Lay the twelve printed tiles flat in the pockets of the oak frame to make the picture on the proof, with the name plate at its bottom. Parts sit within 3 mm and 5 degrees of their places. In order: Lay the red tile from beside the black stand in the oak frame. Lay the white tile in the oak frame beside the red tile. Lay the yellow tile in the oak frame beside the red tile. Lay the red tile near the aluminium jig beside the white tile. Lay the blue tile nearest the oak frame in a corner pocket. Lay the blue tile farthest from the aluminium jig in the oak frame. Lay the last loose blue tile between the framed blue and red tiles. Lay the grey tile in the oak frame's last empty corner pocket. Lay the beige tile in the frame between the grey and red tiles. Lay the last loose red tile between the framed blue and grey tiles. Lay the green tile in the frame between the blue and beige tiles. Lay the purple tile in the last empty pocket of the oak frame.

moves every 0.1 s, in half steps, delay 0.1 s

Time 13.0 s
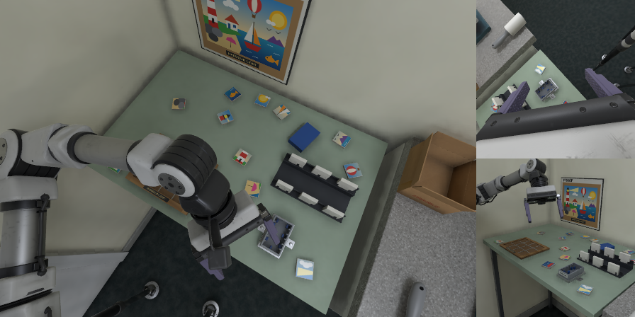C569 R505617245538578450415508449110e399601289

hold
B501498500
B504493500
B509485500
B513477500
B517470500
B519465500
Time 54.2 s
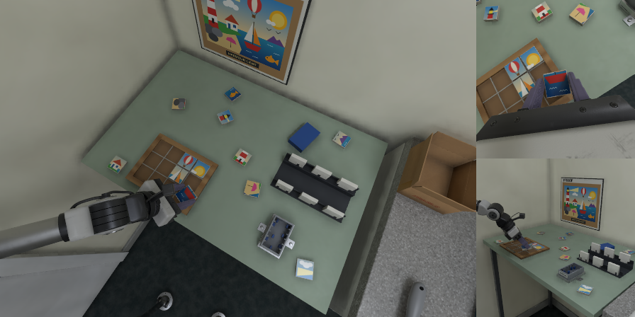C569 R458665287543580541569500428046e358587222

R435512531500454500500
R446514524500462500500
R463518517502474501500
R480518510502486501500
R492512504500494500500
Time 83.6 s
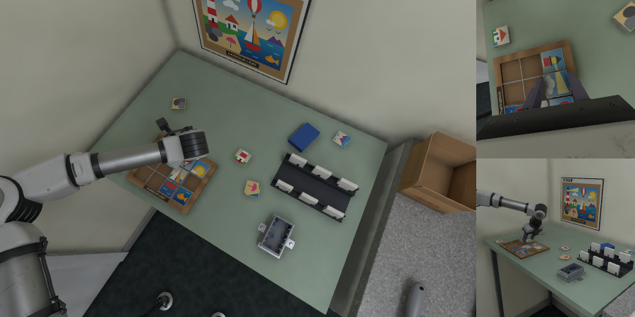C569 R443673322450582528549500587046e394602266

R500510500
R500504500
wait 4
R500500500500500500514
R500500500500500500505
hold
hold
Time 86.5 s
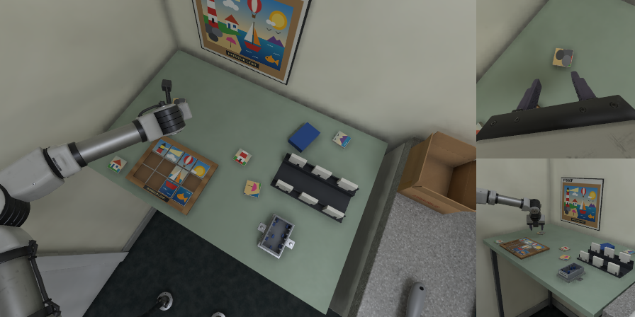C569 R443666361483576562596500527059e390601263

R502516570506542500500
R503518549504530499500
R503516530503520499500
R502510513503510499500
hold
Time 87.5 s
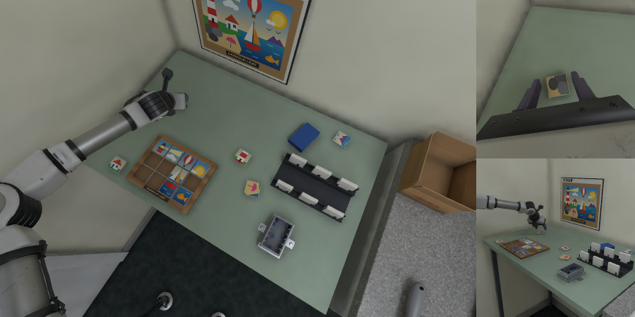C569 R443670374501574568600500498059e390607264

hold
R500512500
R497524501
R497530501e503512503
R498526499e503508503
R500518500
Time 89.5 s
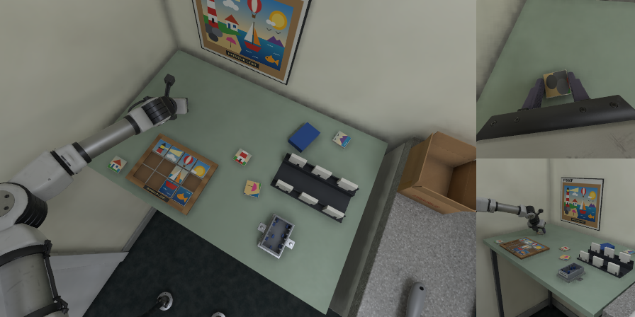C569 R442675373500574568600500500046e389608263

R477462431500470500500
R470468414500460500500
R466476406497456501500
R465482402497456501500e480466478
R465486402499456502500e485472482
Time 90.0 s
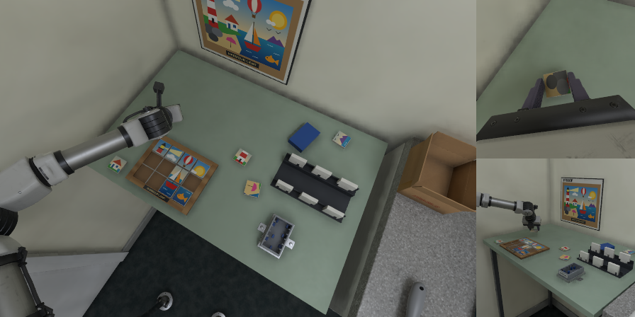C569 R435667354480574565596500529046e382600257

R464492399500454500500e485476482
R466496400498454499500
R464498399497454501500
R466502400499454502500
R466508400499452502500
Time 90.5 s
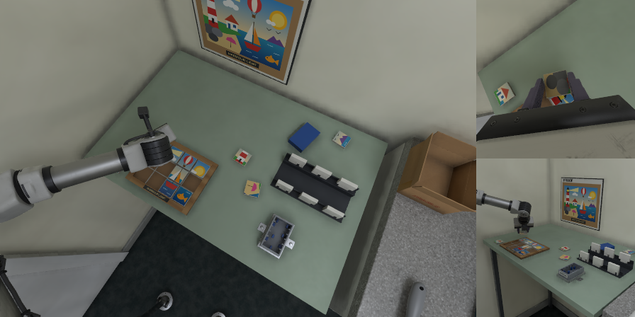C569 R428665331459574554580500560046e379596253

R467512403498454499500
R470516414498460499500
R475520429497468501500e497496497
R484524453499478502500e506484502
R492522472500488500500e508484503
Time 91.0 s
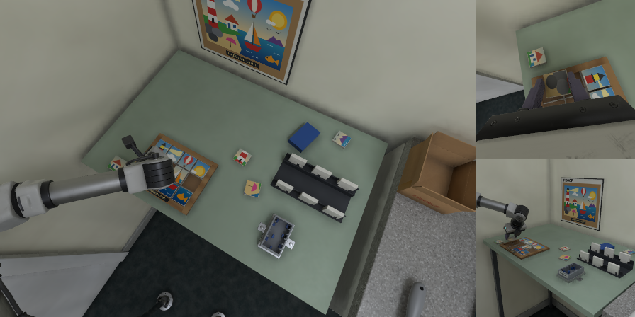C569 R420668309443574536554500584046e376597251

R498514487498494499500e507496504
R499504496e505500504
Re502500501
hold
hold
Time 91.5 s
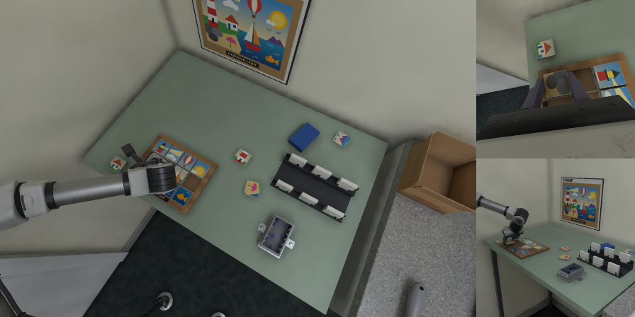C569 R419671305441574533548500587046e377595252

R500500500
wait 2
R499506502
R499512502500502500500
R499516502
R500514500
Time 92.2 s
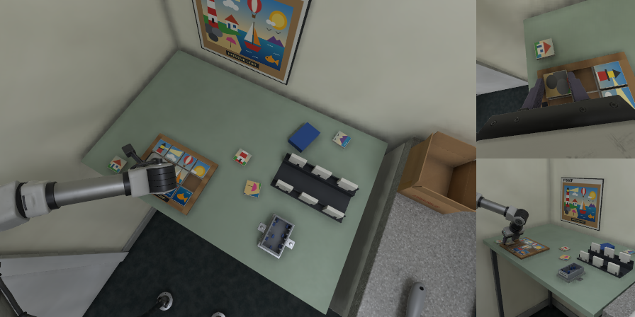C569 R419672306441574533549500587046e377596252

R502510501
R502508501
hold
hold
hold
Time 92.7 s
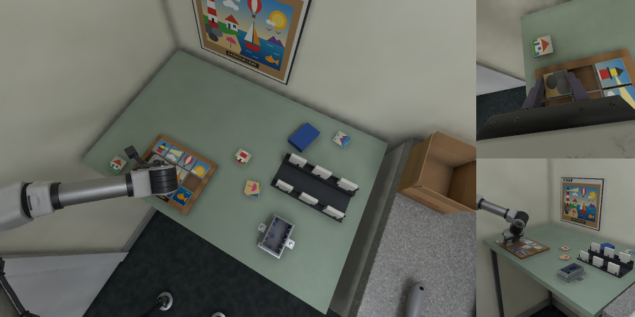C569 R419674306441574533549500587046e377597253

hold
hold
R500502500500500500515
R500502500500500500505
hold
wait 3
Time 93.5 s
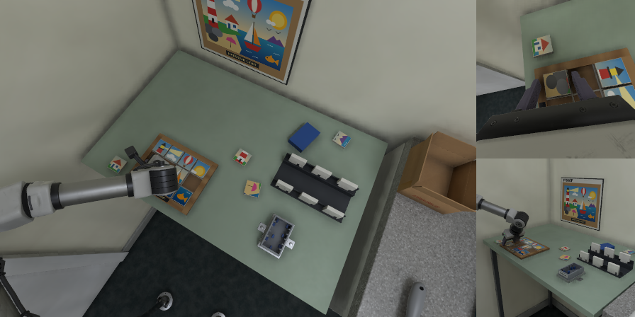C569 R419674306441574533549500587057e377597253

hold
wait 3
R500486500500500500508
R503472499500502500500
R518464497500508500500
R540464494500516500500
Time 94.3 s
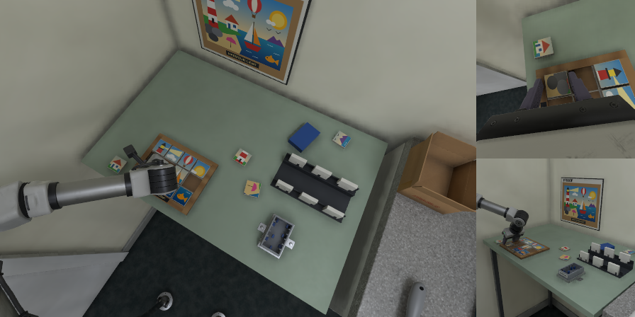C569 R420671305442574534550500587051e377594252

R568472491499528497500
R592478489499538497500
R603486488498544499500
R608490487498546499500
R606494485499544497500
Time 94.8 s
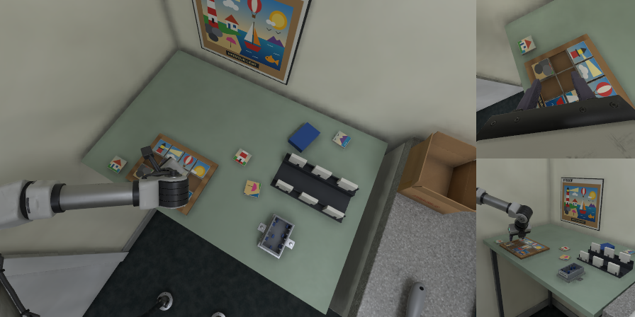C569 R440665303454575549573500568060e385591257

R606496485497544497500
R608498485497544497500
R608500485498546499500
R608502485498546499500
R606504485496546499500e549500525
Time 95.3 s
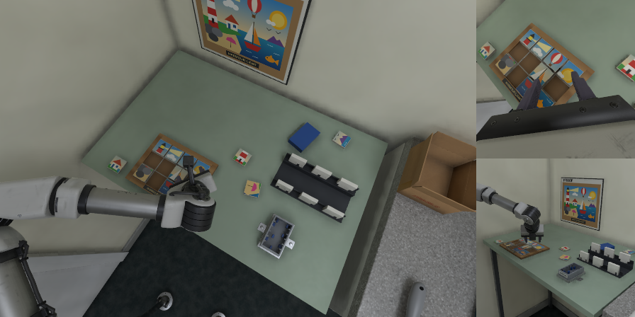C569 R468664299477576561594501534060e397591265

R606506485496544499500e549500525
R606506485498544499500
R606510485498544499500
R604512484496544499500
R593516487496538499500
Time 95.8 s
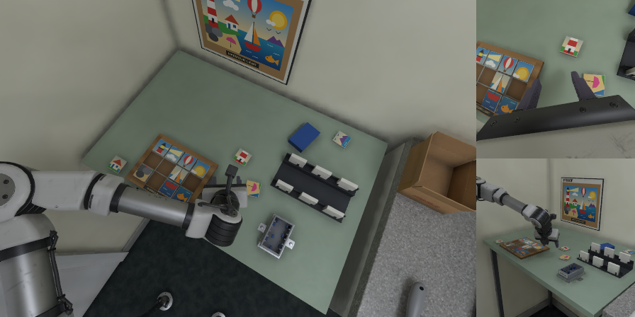C569 R495666296502578563600501496060e410593271

R576516487498532499500
R551518492501522498500
R531516496501514498500
R513510498
R504504499498502499500
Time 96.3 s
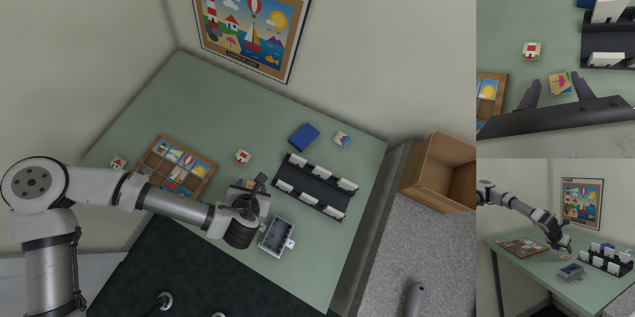C569 R510670294516578560597500475060e416597273

hold
hold
hold
R501512503e504500501
R501524503
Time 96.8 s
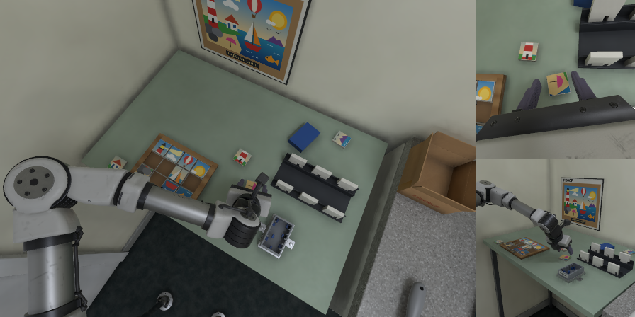C569 R510671294516579560597500474060e416597273

R501528503500502500500
R502524501
R502516501
R502510501
R500504500
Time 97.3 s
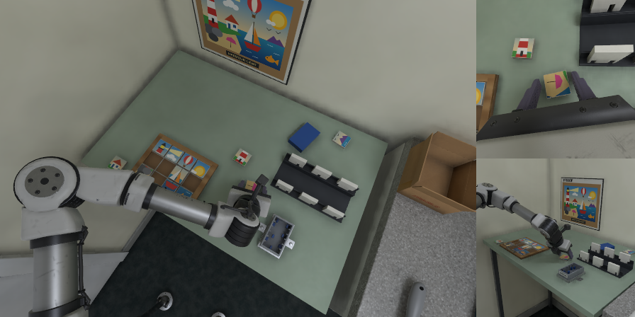C569 R511676294517579560596500473060e417600274

hold
R498500499500500500476
hold
R500500500
hold
hold
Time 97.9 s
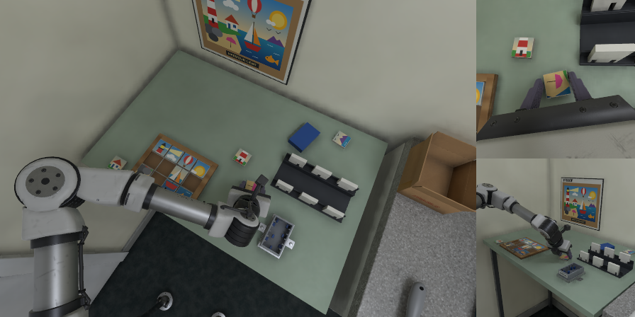C569 R511676294517579559596500473047e417600274

hold
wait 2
R492486499500496500500
R478470501500490500500
R452460505500478500500
R428462508502466501500
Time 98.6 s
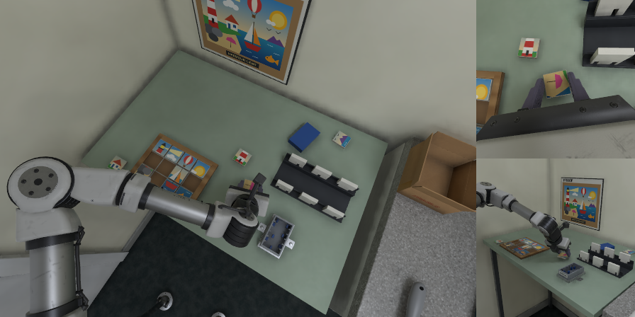C569 R506672294512579560598500481047e414597273

R411468508502456501500e463474484
R403476508499452502500e460476482
R400480509499452502500
R398486508500452500500
R399490506500452500500
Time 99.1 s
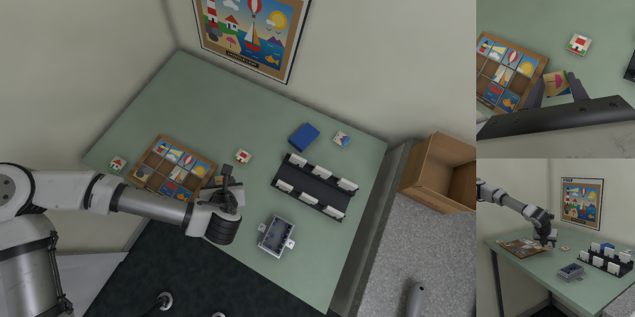C569 R482665296488579561598500520047e403593268

R399492506500452500500
R401494507499452502500
R401498507499452502500
R401502507499452502500
R401504507502452501500
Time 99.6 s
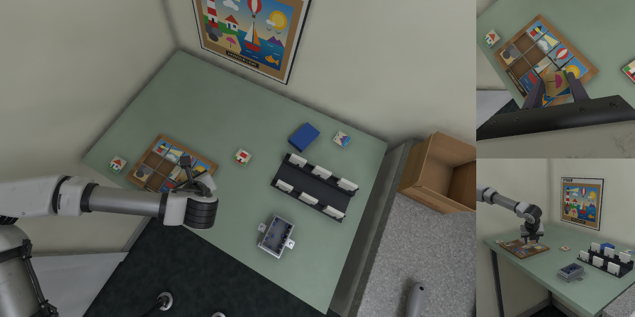C569 R456664298464579550581500559047e391593262

R403508508502452501500
R405510506500454500500
R418516504500460500500
R432520503499468502500
R455522502499480502500
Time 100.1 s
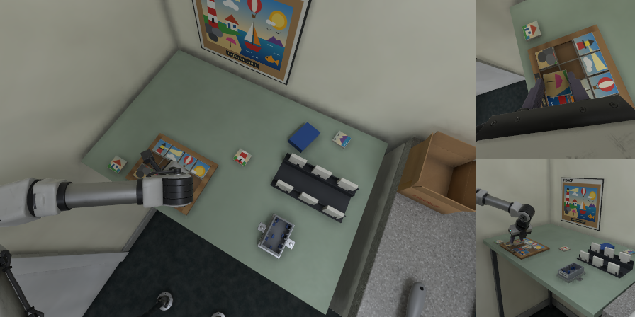C569 R434668299448579533554500584047e382595256

R474520502500488500500
R491512501
R498506499500498500500
hold
R500500500
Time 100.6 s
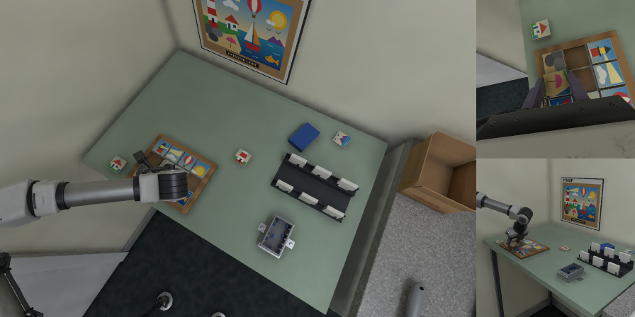C569 R430671299446579530549500587047e380597255

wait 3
R500506500
R499512502500502500500
R499516502
R500514500
R500512500
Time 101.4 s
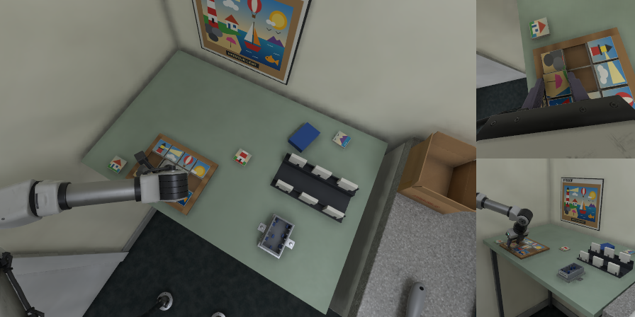C569 R430673299446579531550500587047e380598256

R500508500
hold
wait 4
R500500500500500500514
R500500500500500500505
hold
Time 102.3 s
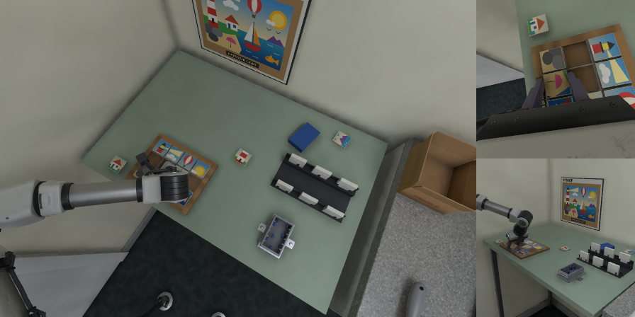C569 R430674299446579531550500587047e381599256

hold
hold
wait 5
R500486500500500500508
R504472501500502500500
R515464505500510500500
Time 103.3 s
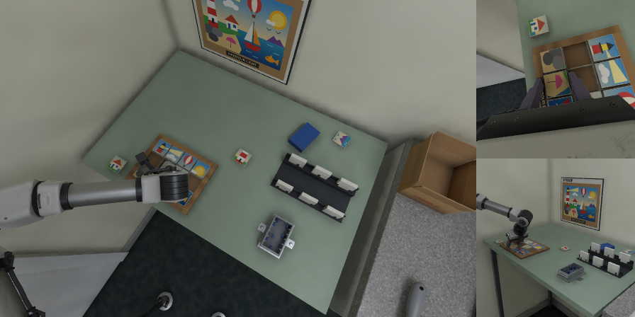C569 R431672299446579531550500587052e380597255

R533468509500520500500
R556476516500536500500
R573482522500548500500
R582486525502554501500
R584490526502554501500
